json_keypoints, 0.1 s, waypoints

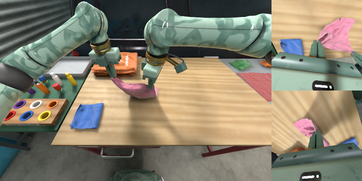R 479 -67 965, 3 0 -100, -90 43 -3, 2. L 540 108 973, 1 -13 -99, -18 -98 12, 3. Base. Head 0 49. Camera 198 0 1250, 66 0 -75, 0 -100 0
{"right": {"points": [475.4, -67.5, 1084.4, 489.3, -72.1, 964.8, 469.6, -62.5, 964.2]}, "left": {"points": [538.9, 123.0, 1091.7, 538.0, 96.8, 974.0, 542.0, 119.1, 971.2]}, "base": [0.0, 0.0, 0.000], "head": [0.000, 0.850]}

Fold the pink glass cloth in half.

{"right": {"points": [475.2, -72.6, 1094.8, 488.4, -77.2, 975.2, 470.0, -69.3, 974.6]}, "left": {"points": [532.8, 118.4, 1101.4, 533.3, 94.2, 983.2, 534.1, 119.1, 980.8]}, "base": [0.1, -0.4, 0.000], "head": [0.000, 0.848]}
